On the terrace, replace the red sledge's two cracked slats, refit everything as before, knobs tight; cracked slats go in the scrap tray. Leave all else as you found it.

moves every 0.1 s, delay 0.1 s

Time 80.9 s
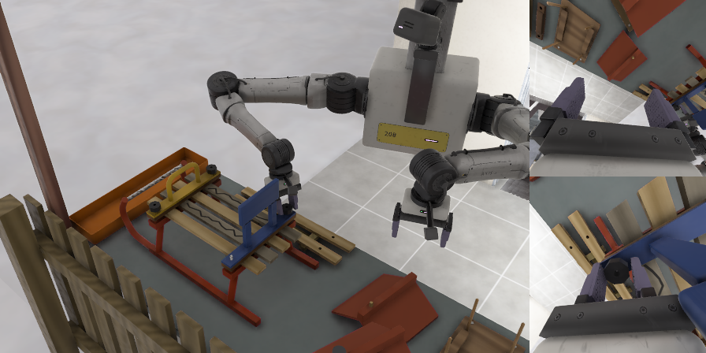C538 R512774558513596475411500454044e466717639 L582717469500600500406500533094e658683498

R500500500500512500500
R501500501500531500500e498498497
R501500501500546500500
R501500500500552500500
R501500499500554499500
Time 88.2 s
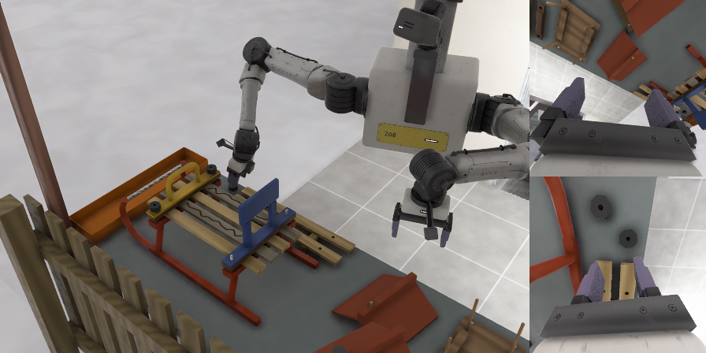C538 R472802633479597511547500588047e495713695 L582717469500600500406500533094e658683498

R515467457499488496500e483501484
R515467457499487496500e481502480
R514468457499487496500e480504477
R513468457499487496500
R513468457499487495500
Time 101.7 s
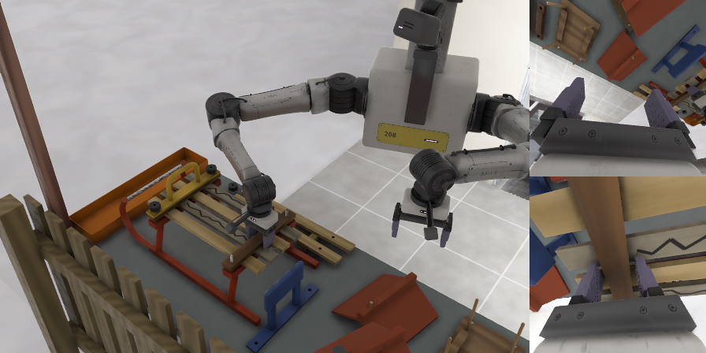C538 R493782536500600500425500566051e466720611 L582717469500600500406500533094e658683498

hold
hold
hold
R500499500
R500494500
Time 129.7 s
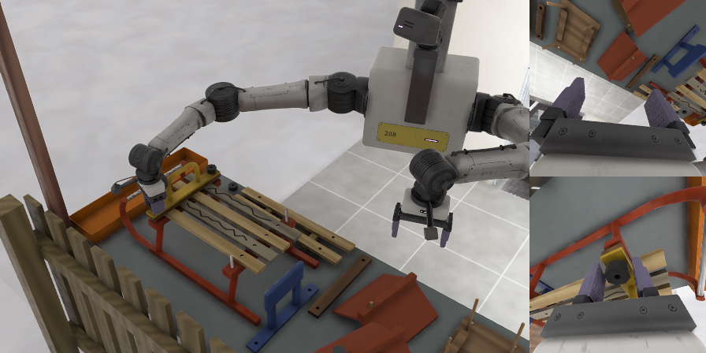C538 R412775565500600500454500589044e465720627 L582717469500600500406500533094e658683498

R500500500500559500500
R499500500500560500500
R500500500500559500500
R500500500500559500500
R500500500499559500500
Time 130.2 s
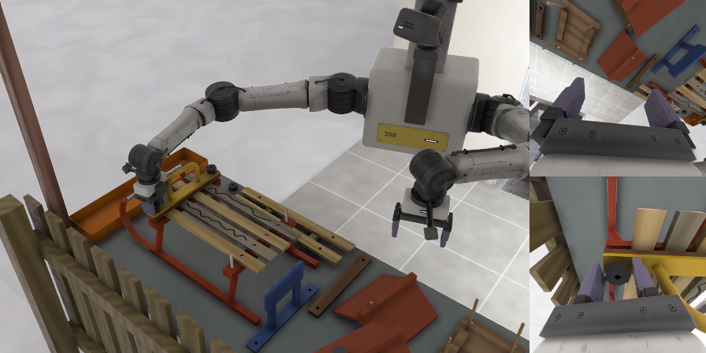C538 R412775565500600500555500583044e465719627 L582717469500600500406500533094e658683498

R500500500499559500500
R500500500500558500500
R500500500500559500500
R500500500500559500500
R500500500500559500500
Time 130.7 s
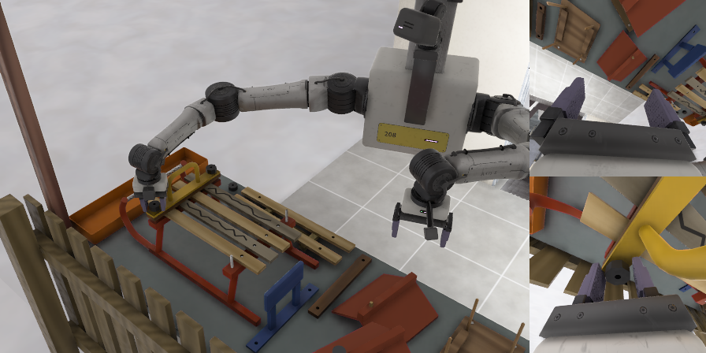C538 R412775565500600500600500491044e465719627 L582717469500600500406500533094e658683498

R500500500500559500500
R500500500500559500500e499496499
R500500500500559500500
R500500500500559500500
R500501500500559499500
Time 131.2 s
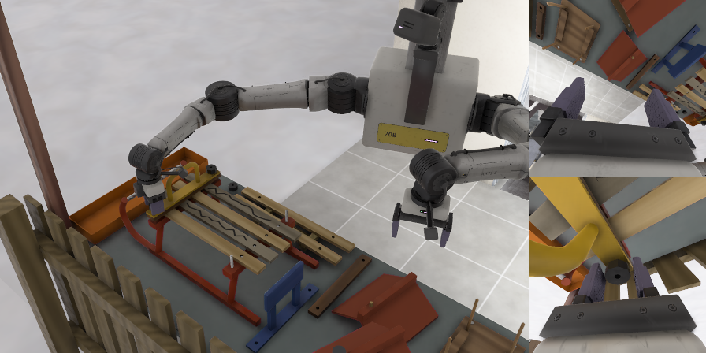C538 R412775565500600500540500408044e465719627 L582717469500600500406500533094e658683498

R500500500500559500500
R500500500500559500500
R500500500500559500500
R500500500500555500500
R500500500500535500500
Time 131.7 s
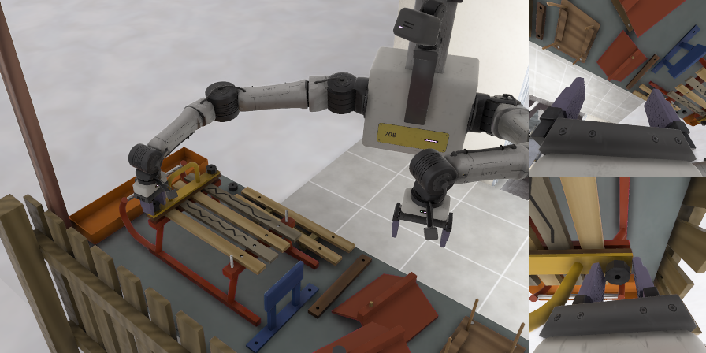C538 R412775565500600500439500421044e465719627 L582717469500600500406500533094e658683498

R500500500500514500500
hold
hold
R500500500500499500479
hold
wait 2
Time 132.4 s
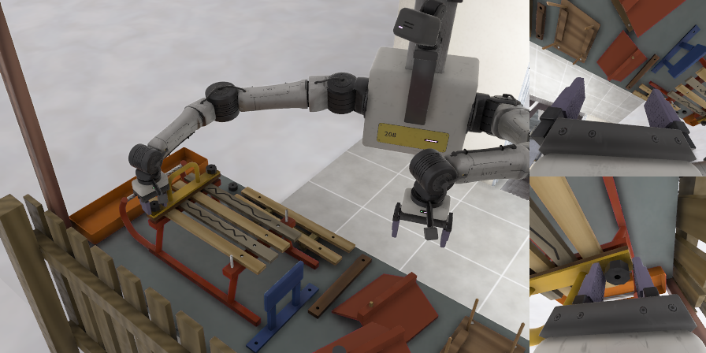C538 R412775565500600500424500435044e465719627 L582717469500600500406500533094e658683498

hold
hold
R500500500500497500500
R500500500500478500500
R500500500500458500500
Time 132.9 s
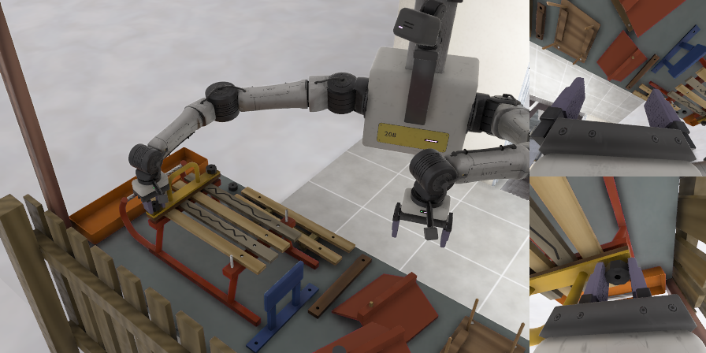C538 R412775565500600500425500434032e465719627 L582717469500600500406500533094e658683498

R500500500500448500500
R500500500500446500500
R500500500500446500500
R500500500500446500500
R500500500500446500500e500496500
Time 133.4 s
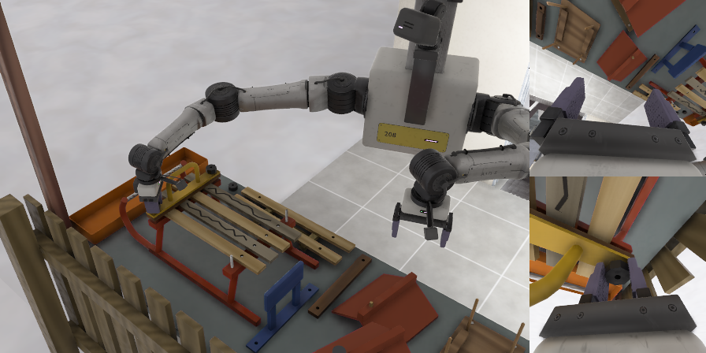C538 R412775565500600500503500400032e465720627 L582717469500600500406500533094e658683498

R500500500500446500500
R500500500500446500500
R500500500500446500500
R500500500500445500500
R500500500500446500500
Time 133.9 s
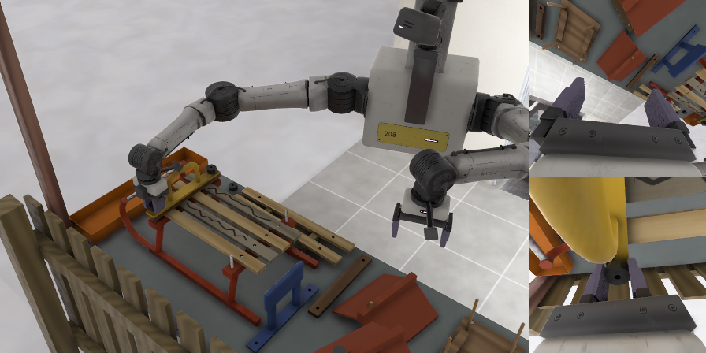C538 R412775565500600500585500447032e465719627 L582717469500600500406500533094e658683498

R500500500500446500500
R500500500500445500500
R500500500500445500500
R500500500500446500500
R500500500500446500500
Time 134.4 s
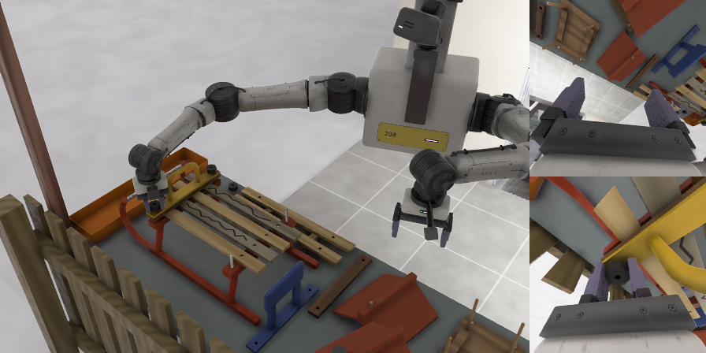C538 R412775565500600500591500542032e465719627 L583717469500600500406500533094e658683498

R499500500500446500500
R499500500500446500500
R499499500500450500500
R499498500500467500500
R500496500
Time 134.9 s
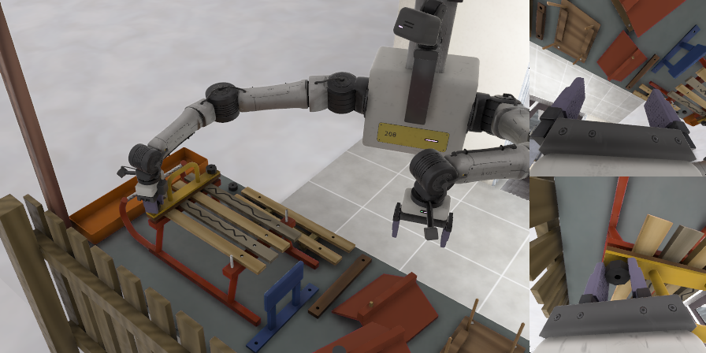C538 R412774565500600500518500598032e465720627 L583717469500600500406500533094e658683498

hold
hold
R500500500
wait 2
R500497500
R500493500
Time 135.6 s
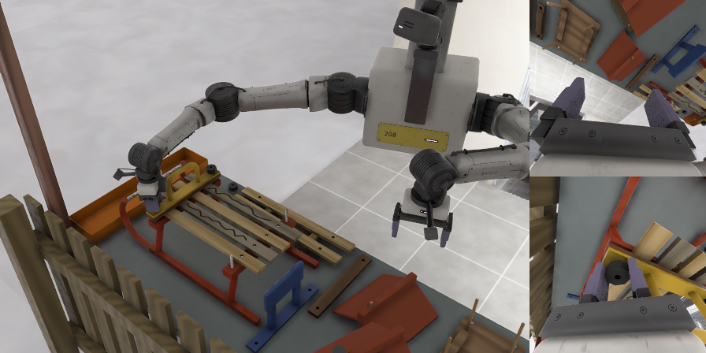C538 R412773565500600500507500600032e465720627 L582717469500600500406500533094e658683498

R500487500
R500483500e499492501
R500485500
R500489500
hold
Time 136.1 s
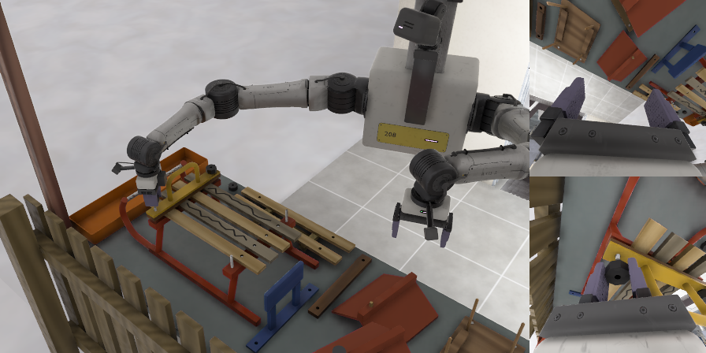C538 R412767565500600500507500600032e465717628 L582717469500600500406500533094e658683498

R500499500
hold
hold
hold
Re499494500
hold
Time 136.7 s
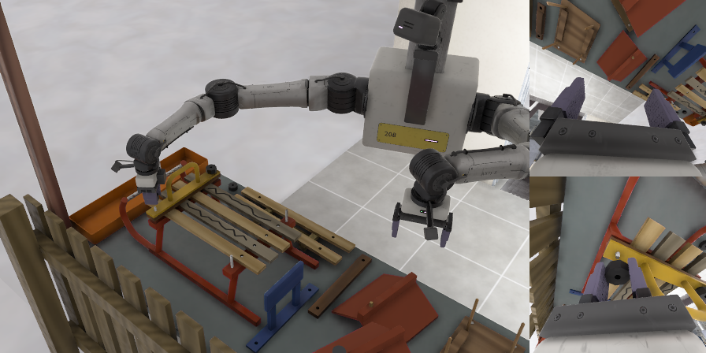C538 R412766565500600500507500600032e465717628 L582717469500600500406500533094e658683498

Re499490501
hold
Re500489499 Le499499500
Re501489498
Re501489498
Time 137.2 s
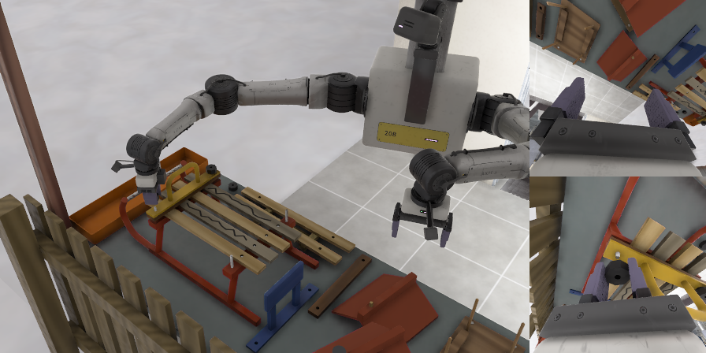C538 R412766565500600500507500600032e464712628 L582717469500600500406500533094e658683498

Re501491498
Re501490498
Re501489498
Re501490498
Re501490497
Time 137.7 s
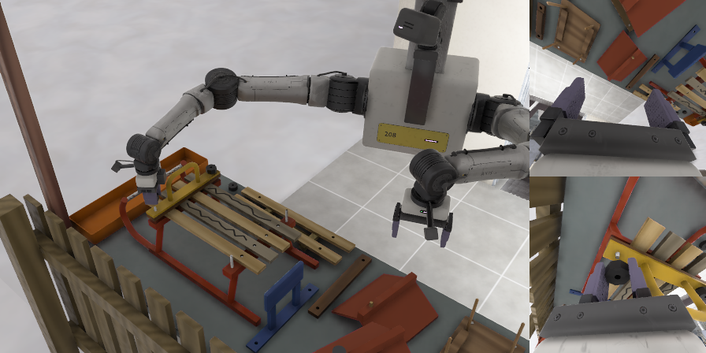C538 R412766565500600500507500600032e465707627 L583717469500600500406500533094e658683498

Re501489496
Re502486496
Re502487495
hold
hold
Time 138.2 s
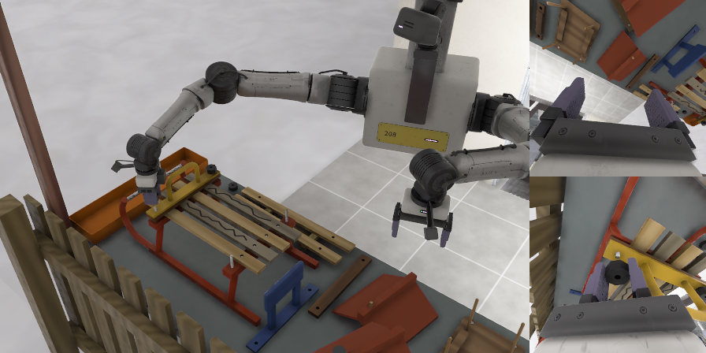C538 R412766565500600500507500600032e465701624 L582717469500600500406500533094e658683498

hold
hold
R505497497499501500500
R512493494499503500500e499501507
R524487488500505500500e499505511
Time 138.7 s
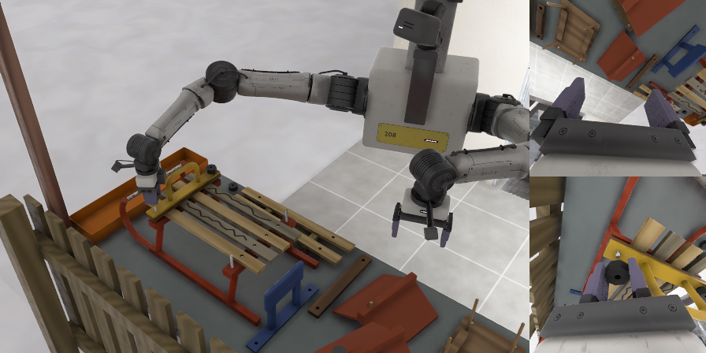C538 R413766565500600500508500600032e465700625 L582717469500600500406500533094e658683498

R534483482500508500500e499507511
R542481477500509500500e499508507
R546482475500510499500e499505500
R547485474500510499500e500499495
R547488473500511500500
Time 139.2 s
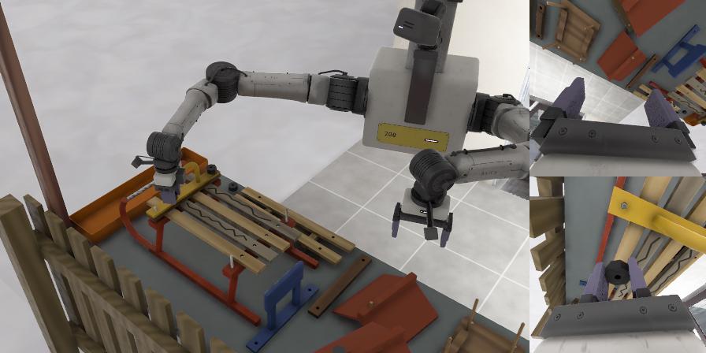C538 R431757555500600500521500598032e465703629 L583717469500600500406500533094e658683498

R548491472500510500500
R549494471500510499500
R549498470500510499500
R548500470500510499500
R548503470500509500500e505490472
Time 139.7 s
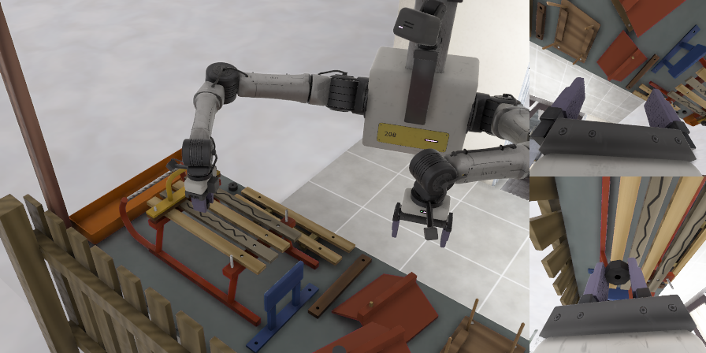C538 R456753539500600500539500592032e465700620 L582717469500600500406500533094e658683498

R548506470499509500500e507488468
R547508470500509499500
R547510470500509499500
R547512470500509500500
R546514470499510500500
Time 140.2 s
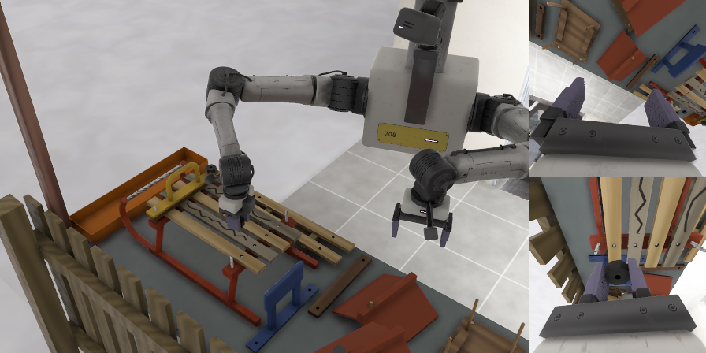C538 R480756523500600500554500584032e469695602 L582717469500600500406500533094e658683498

R545515470499510500500e517497459
R545515470500510500500e520497458
R545515470500512500500e522500459
R545518470500514499500e525503458
R543521470499518499500e527507458
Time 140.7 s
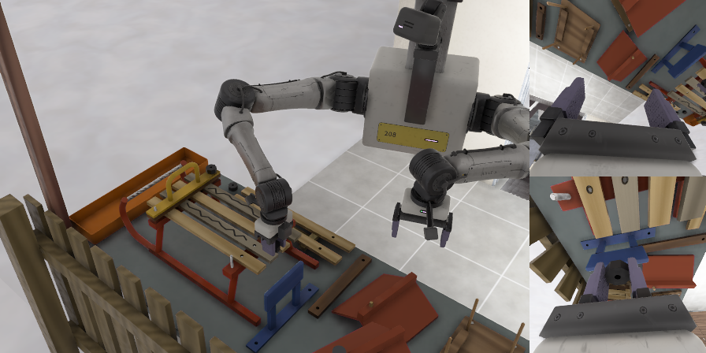C538 R504764506500600500569500572032e478694580 L582717469500600500406500533094e658683498

R540525472499522500500
R536534476500527500500
R531541480500530500500
R526546483500530500500
R522549485499528500500
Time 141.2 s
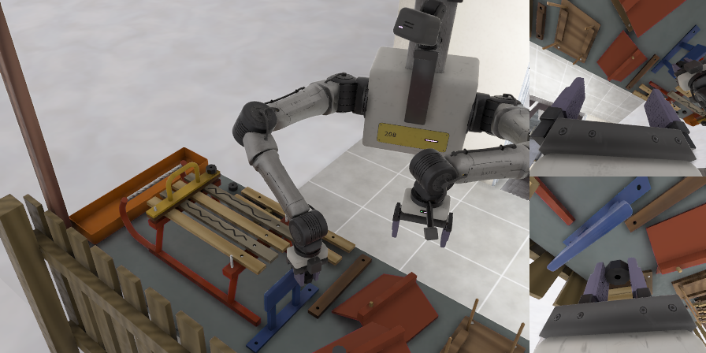C538 R524780492500600500593500537032e492701560 L583717469500600500406500533094e658683498

R518552488499524500500
R515553491500519500500
R510552494500514500500
R506548496499509500500e518530489
R502538498499505500500
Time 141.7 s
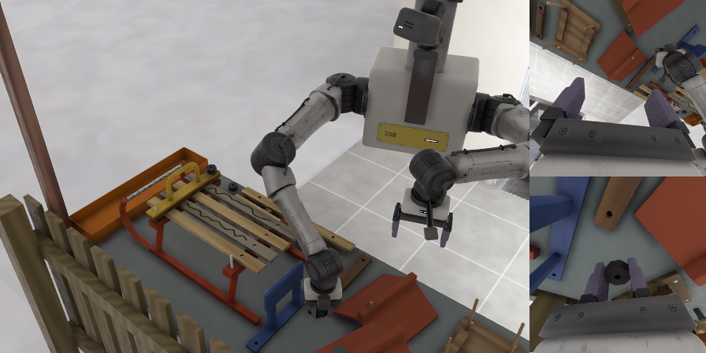C538 R534807486500600500600500498032e503719549 L583717469500600500406500533094e658683498

R500526499
R499518500
R500513500
R500507500
hold
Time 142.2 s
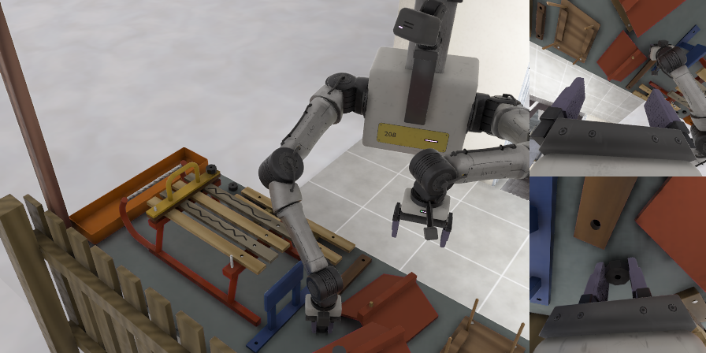C538 R534821485500600499600500493032e508728547 L582717469500600500406500533094e658683498

hold
R499500500500500500515
hold
hold
hold
hold
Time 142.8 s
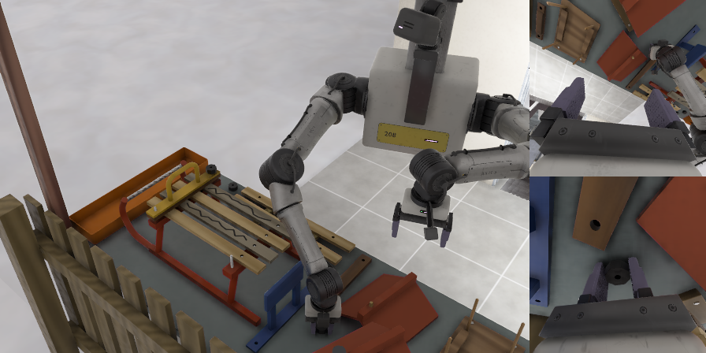C538 R534821485500600499600500493039e508728547 L582717469500600500406500533094e658683498

hold
R501497500
R500491500
R500479500
R499466501
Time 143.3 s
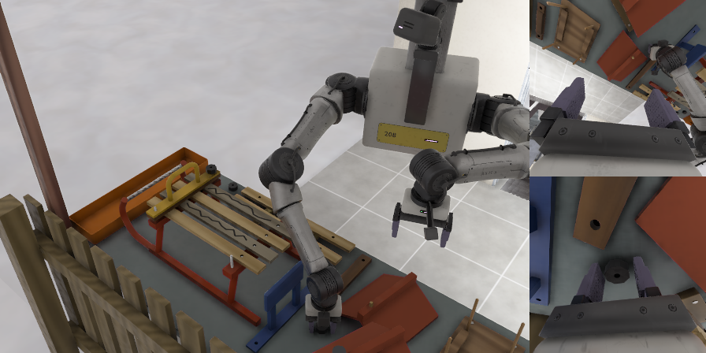C538 R534820485500600499600500493047e508727547 L583717469500600500406500533094e658683498

R499456502500501500500
R497450504500503500500
R495448508500505500500
R492448512501507500500
R489450516501510500497e482462518
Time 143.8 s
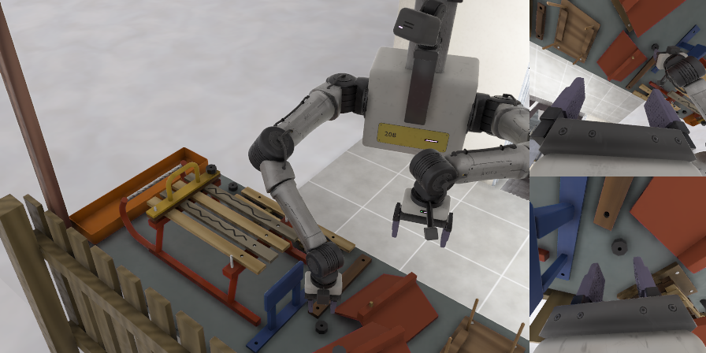C538 R533797487500600499599500489047e500711551 L583717469500600500406500533094e658683498

R486452520501513500500
R482457525500515500500
R479462531500517500500
R475468536501519500500
R472474538501520499500e470486543
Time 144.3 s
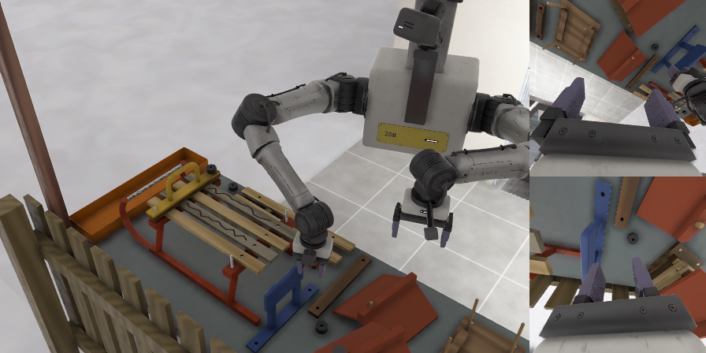C538 R525773499500600499594500466044e489693565 L583717469500600500406500533094e658683498

R469481540501521499500e468498547
R467487541501521500500
R466493542501519500500e472508550
R466497542500517500500e473515553
R465502542500517500500
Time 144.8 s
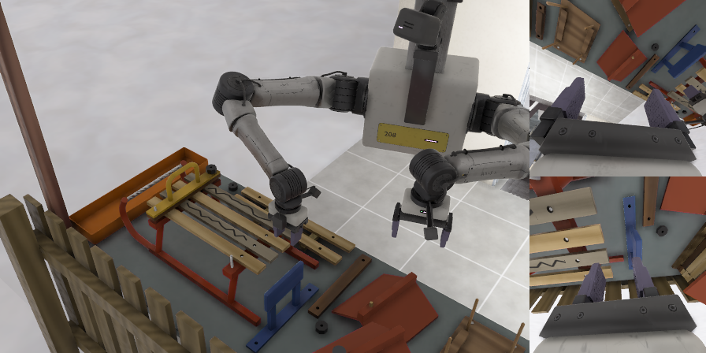C538 R510763520500600499576500435044e474691590 L582717469500600500406500533094e658683498

R465504541500516500500
R466506542501517500500e485521553
R467507543501517500500
R469507544500519500500
R471505544500522500500
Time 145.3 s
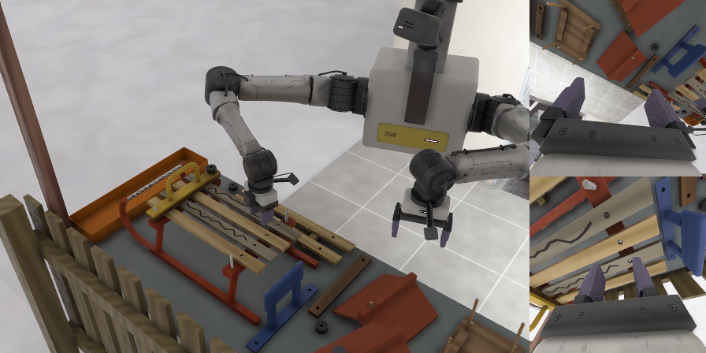C538 R492765543500600499552499415044e465702619 L582717469500600500406500533094e658683498

R474503546501525500500
R476501548501528500500
R478498549500531500500
R478496550500533500500
R477496549501535500500
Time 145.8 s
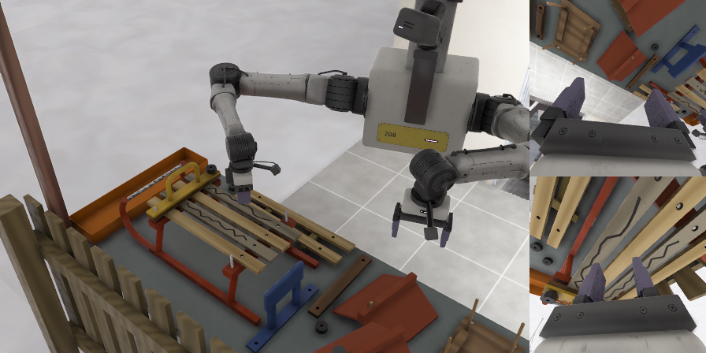C538 R479766568500600499507499400044e468714649 L582717469500600500406500533094e658683498

R476495547501536500500e521528548
R474496546500537500500e523527542
R472497545500537500500e524525538
R469499544501536500500e523521533
R467499541501534500500e519509526
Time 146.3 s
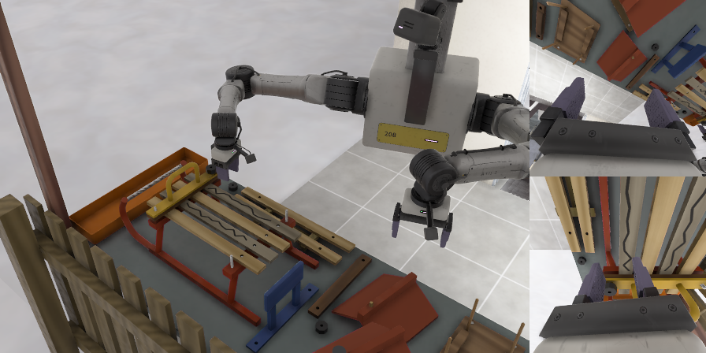C538 R466764594500600499444499417044e480728674 L583717469500600500406500533094e658683498

R469500535500530500500e515499522
R474500527500524500500
R482501517500515500500
R491501508501507500500
R497500502
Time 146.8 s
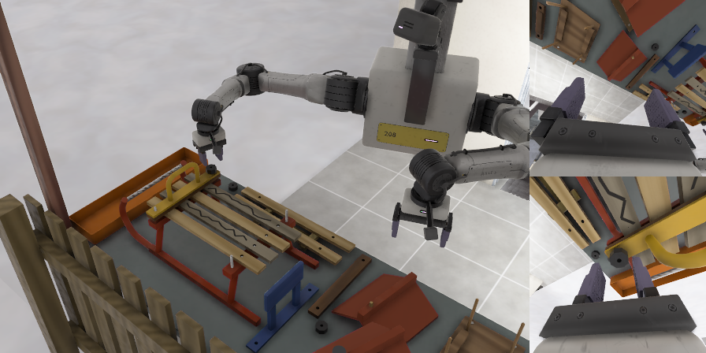C538 R453764611500600499412500453044e487730684 L582717469500600500406500533094e658683498

R500499500500501501500
R500500500
R500500500500500500500
hold
hold
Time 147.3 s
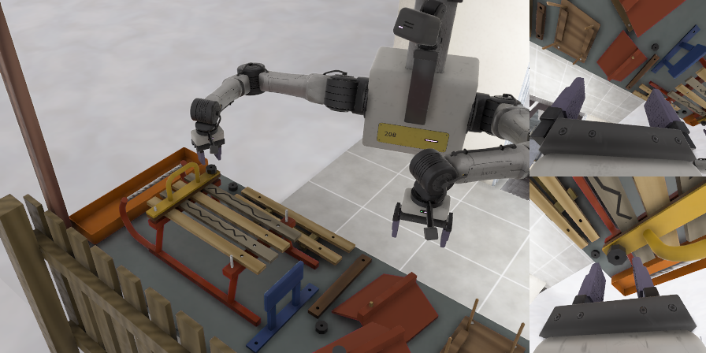C538 R452764612500600500410500456044e487730684 L583717469500600500406500533094e658683498

R500505499
R501511499
R501519500
R501524500e502504501
R500522500e502505501
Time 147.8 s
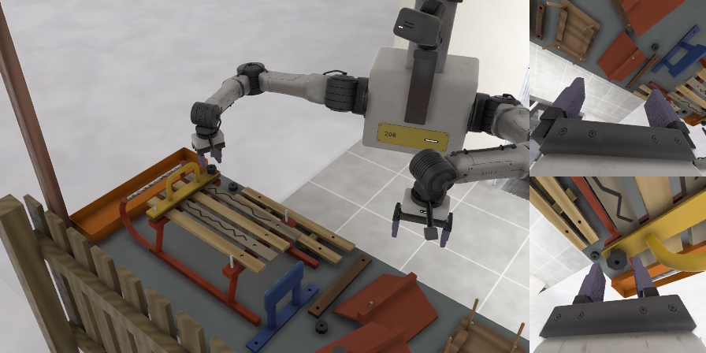C538 R452769611500600500411500455044e488730685 L582717469500600500406500533094e658683498

R500515500
R500507500
hold
R500500500
R500500500500501500479
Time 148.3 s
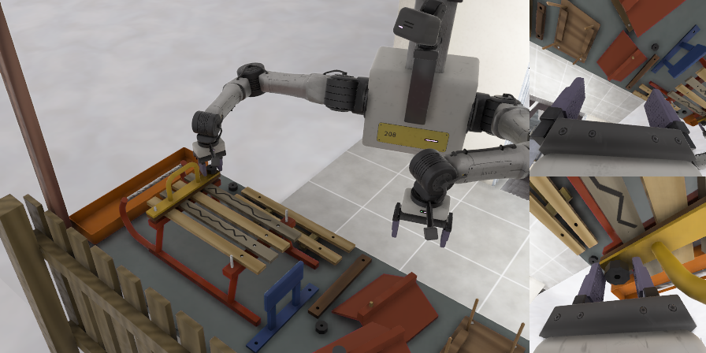C538 R452775611500600500411500455044e488731685 L582717469500600500406500533094e658683498

hold
R500500500500500500500
hold
hold
hold
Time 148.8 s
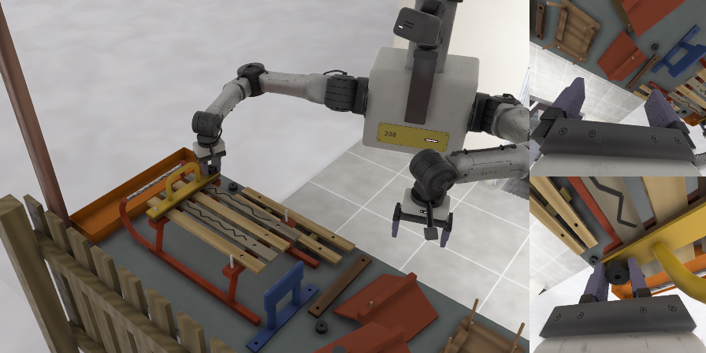C538 R452775611500600500410500456032e488731685 L583717469500600500406500533094e658683498

R499500500500496500500
R499500500500478500500e500499501
R499500500500458500500
R500500500500447500500e499495500
R500500500500445500500
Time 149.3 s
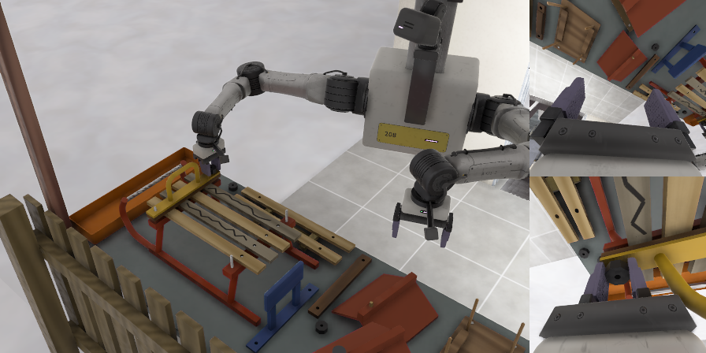C538 R452775611500600500435500424032e488730685 L583717469500600500406500533094e658683498

R500500500500445500500e500497501
R500500500500445500500
R500500500500445500500e500498501
R500500500500445500500
R500500500500445500500e500497501
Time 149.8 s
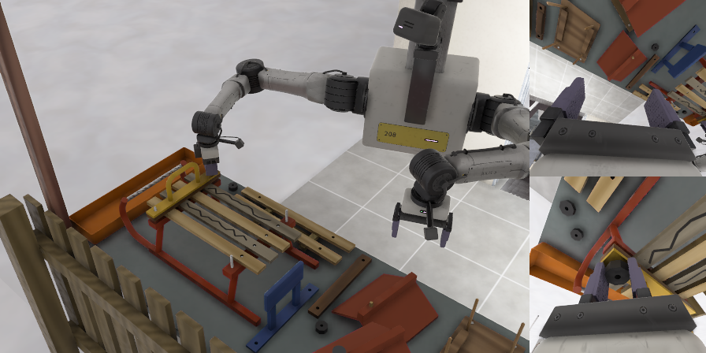C538 R452775611500600500528500404032e487728685 L582717469500600500406500533094e658683498

R500500500500445500500
R500500500500445500500e500497501
R500500501499445500500
R499500501499445500500e500496501
R499500501500445500500e500498501
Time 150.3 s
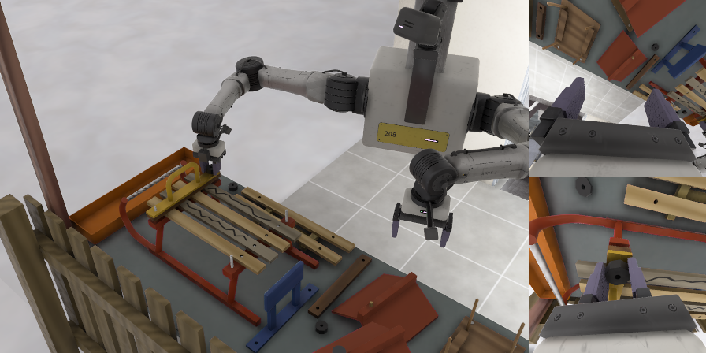C538 R452775611500600500596500472032e487725685 L583717469500600500406500533094e658682498

R499500500500445500500
R499500500499445500500e500498500
R499500501499445500500
R499500501500445500500e500499500
R499500501500445500500
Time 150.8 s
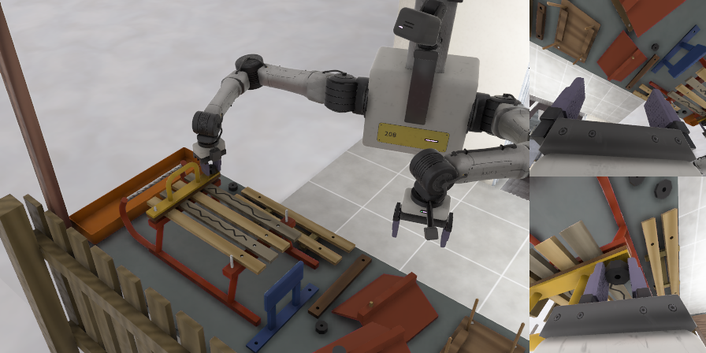C538 R452775611500600500576500565032e487723685 L583717469500600500406500533094e658683498

R499500500500445500500e500497501
R499500500500445500500
R499500500500445500500e500497501
R499500500500445500500
R499500500500445500500e500500500
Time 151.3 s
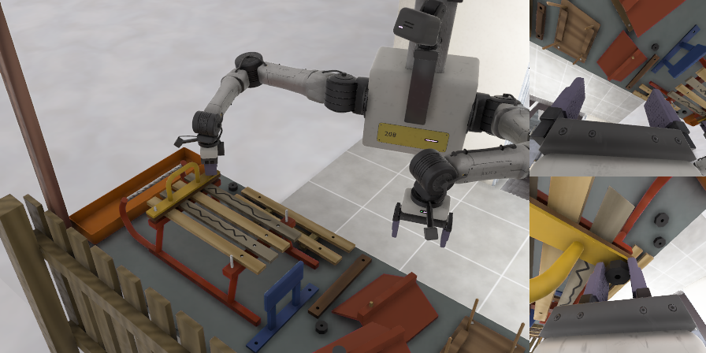C538 R452775611500600500486500599032e486721685 L583717469500600500406500533094e658683498

R499500500500445500500
R499500500500449500500e500499500
R499500500500468500500
R499500500500487500500
hold
